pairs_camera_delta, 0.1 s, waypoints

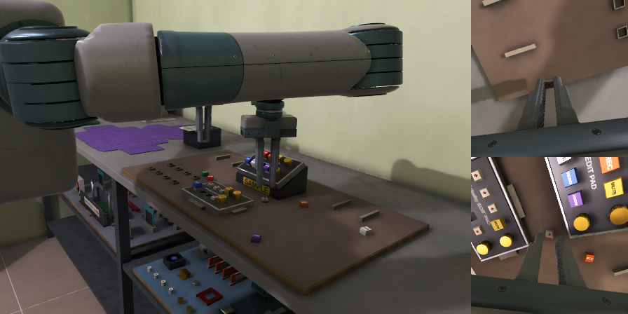R 76 61 968, -2 96 28, 98 -3 18, 22. L -112 -66 1354, -3 96 27, -87 11 -47, 15. Base. Camera 397, 3 -96 -28

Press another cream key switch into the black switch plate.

R: position x=-1 y=+16 z=+6 rotation rx=+0.1 ry=-0.1 rz=-0.1 | L: position x=+0 y=+0 z=+0 rotation rx=+0.3 ry=-0.1 rz=+0.3 grip=-7 | base forward=+0 left=+0 turn_left=+0.0
